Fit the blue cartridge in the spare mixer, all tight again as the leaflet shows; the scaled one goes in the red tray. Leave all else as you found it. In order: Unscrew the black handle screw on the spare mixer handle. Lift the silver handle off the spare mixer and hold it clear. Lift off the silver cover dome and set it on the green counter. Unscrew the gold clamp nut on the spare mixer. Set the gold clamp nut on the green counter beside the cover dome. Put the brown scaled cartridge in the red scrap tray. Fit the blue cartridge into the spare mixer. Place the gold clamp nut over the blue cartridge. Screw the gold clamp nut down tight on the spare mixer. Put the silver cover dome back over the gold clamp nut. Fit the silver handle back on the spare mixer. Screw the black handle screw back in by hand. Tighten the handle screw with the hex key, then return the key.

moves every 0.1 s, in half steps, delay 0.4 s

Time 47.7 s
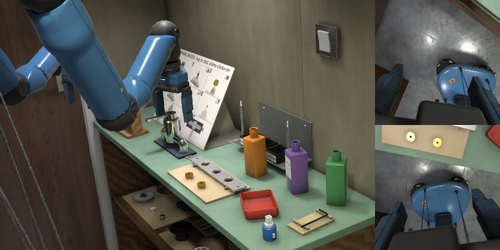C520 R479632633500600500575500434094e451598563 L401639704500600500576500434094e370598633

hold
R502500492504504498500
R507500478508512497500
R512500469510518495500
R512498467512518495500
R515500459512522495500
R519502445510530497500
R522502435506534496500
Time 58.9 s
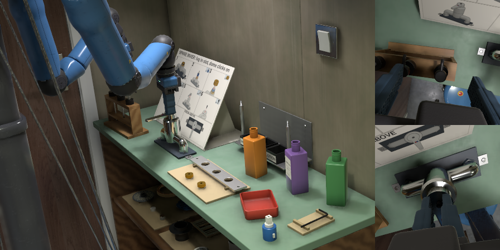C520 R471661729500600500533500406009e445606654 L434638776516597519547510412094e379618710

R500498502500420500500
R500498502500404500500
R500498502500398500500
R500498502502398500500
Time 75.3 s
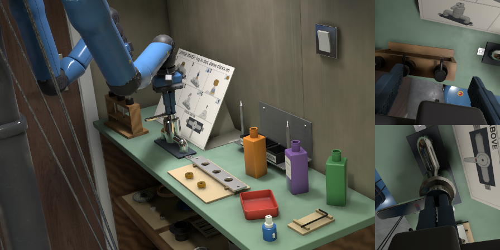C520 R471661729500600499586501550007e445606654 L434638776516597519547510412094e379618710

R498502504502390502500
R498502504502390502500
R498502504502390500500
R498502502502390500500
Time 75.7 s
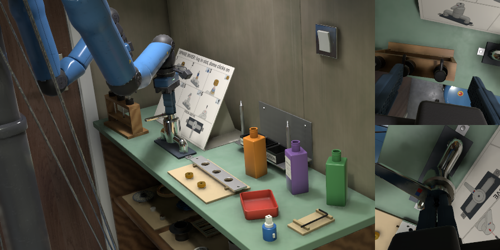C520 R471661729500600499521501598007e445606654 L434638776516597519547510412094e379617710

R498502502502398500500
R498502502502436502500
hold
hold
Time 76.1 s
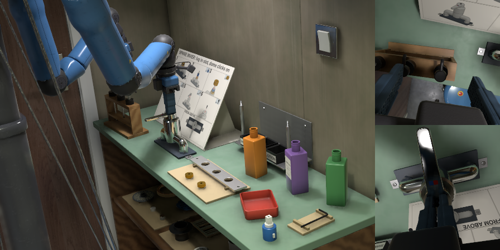C520 R471661729500600500433500575007e445606654 L434638776516597519547510412094e379618710

R498502502500500500500
R498502500500500500510
R498502500500502500508
hold
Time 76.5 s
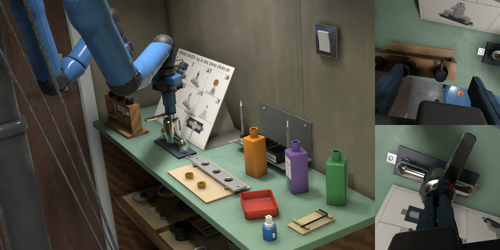C520 R471661729500600500415500553007e445606654 L434638776516597519547510412094e379618710

hold
hold
R500500500500500500500
R500498500500508500500
R500498500500546500500
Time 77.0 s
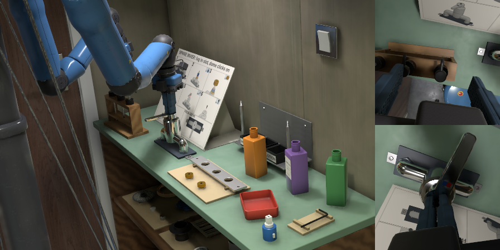C520 R471661729500600500415500553015e445606654 L434638776516597519547510412094e379618710

R500500500500588500500
R500500500500606500500
R500500500500610500500
R500500500500610500500
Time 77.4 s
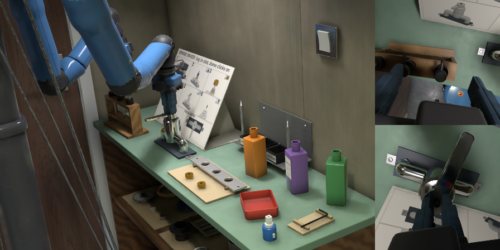C520 R471661729500600500430500572015e445606654 L434638776516597519547510412094e379618710

R500500500500608500500
R500498500500608500500
R500498500498610500500
R500500500498610502500
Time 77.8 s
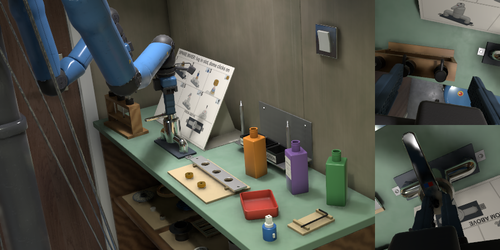C520 R471661730500600500496500600015e445606654 L434638776516597519547510412094e379618710

R500500500500610500500
R500500500500610500500
R498500500500610500500
R500500498500610500500
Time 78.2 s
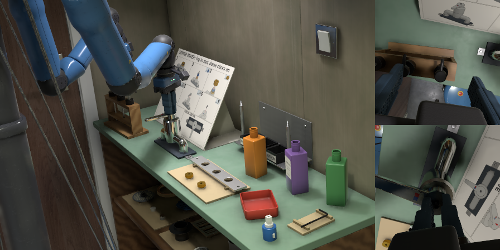C520 R471661730499600500578500563015e445606654 L434638776516597519547510412094e379617710

R500500498500610500500
R500498500500608500500
R500498500500608502500
R500500500500610502500
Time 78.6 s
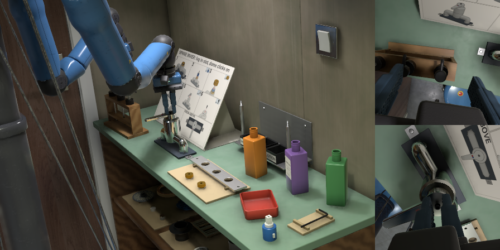C520 R471661730500600500600500495015e445606654 L434638776516597519547510412094e379618710

R500500500498610500500
R500500500498610500500
R500500500500610500500
R500500500500608500500
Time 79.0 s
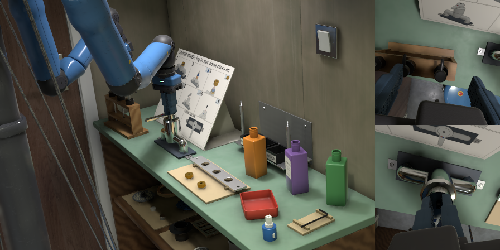C520 R471661730499600500555501417015e445606654 L434638776516597519547510412094e379618710

R500498500500608500500
R500498498500610500500
R500500498500610500500
R498500500500610500500
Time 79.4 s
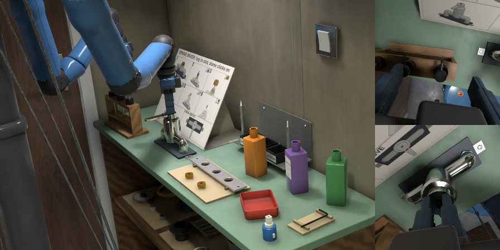C520 R471661730500600500486500401015e445606654 L434638776516597519547510412094e379618710

R498500500500610500500
R500500500500610500500
R500500500500602500500
R500498500500564500500
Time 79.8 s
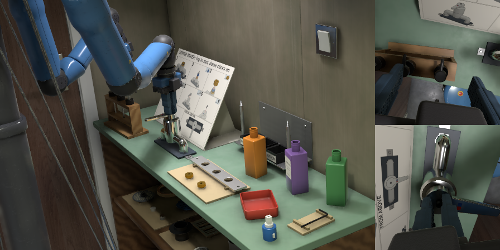C520 R471661729500600500412500453015e445606654 L434638776516597519547510412094e379618710

hold
hold
R500500500500500500485
hold
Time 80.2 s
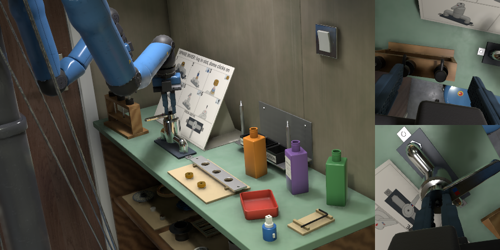C520 R471661730500600500400500509015e445606654 L434638776516597519547510412094e379618710

hold
hold
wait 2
R500500500500492500500
R500500500500454500500
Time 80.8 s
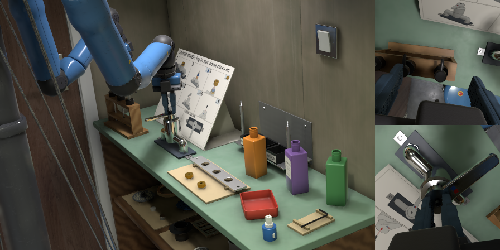C520 R471661730500600500401500511008e445606654 L434638776516597519547510412094e379618710

R500500500500412500500
R500500500500394500500
R502500500500392500500
R502500500500390500500
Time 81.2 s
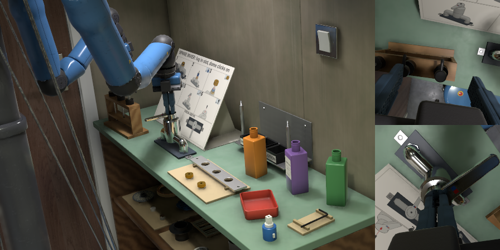C520 R471661730500600500400500504007e445606654 L434638776516597519547510412094e379617710

R502500500502390500500
R504500500502390500500
R504500502502390500500
R504500502502392498500
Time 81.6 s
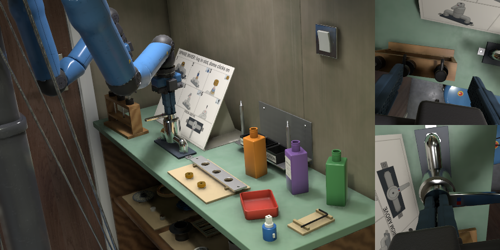C520 R470661729499600500435499424007e445606654 L434638776516597519547510412094e379617710

R504500502502392498500
R504500504500390498500
R504500504500390500500
R504500504502390500500
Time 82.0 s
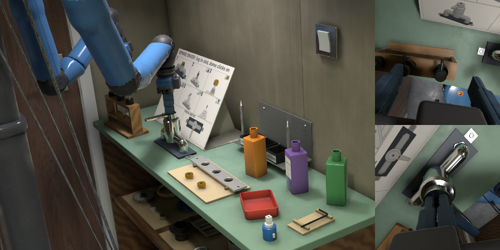C520 R470661729499600500502500400007e445606653 L434638776516597519547510412094e379617710

R504500506502390500500
R502500506502390500500
R502500506504390500500
R502500506504390500500
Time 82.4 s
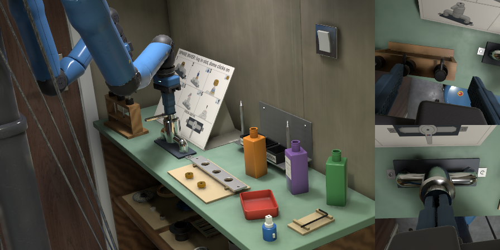C520 R470661729499600499575500434007e445606654 L434638776516597519547510412094e379618710

R500500506502392500500
R500500506502392500500
R500500506502390500500
R498500506502390500500
